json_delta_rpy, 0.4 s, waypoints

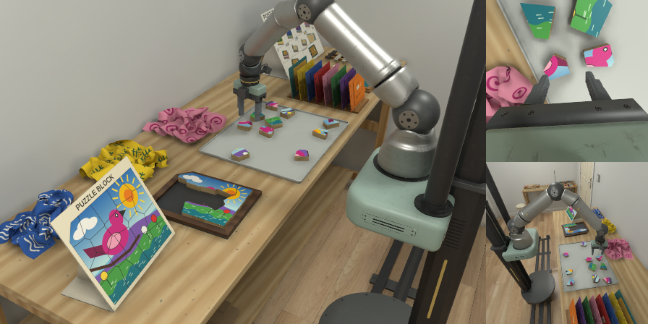R 611 -161 866, 0 0 -100, -98 17 1, 62. Base. Camera -132 1209 1651, 41 -74 -53, -87 -49 1

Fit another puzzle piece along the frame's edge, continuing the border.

{"arm": {"position": {"x": 18.4, "y": -102.6, "z": -7.5}, "rotation": {"roll": -0.2, "pitch": 0.0, "yaw": -21.7}}}
